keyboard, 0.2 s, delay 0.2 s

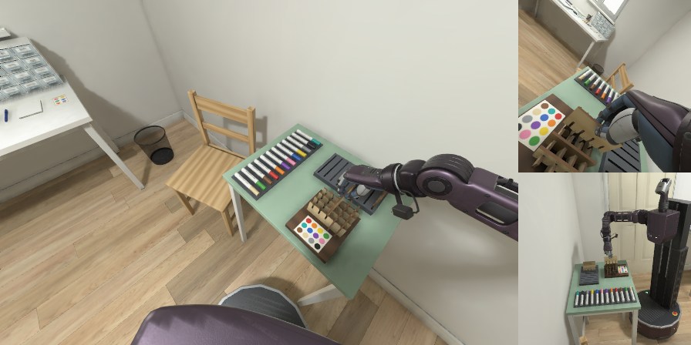R 227 424 258, -7 100 3, -68 -7 73, 0, tips 12 33 104, 20 45 105, 5 45 105, -8 36 47, -18 35 43. Base. Camera 569, 0 79 61, 100 0 0

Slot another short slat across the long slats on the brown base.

-
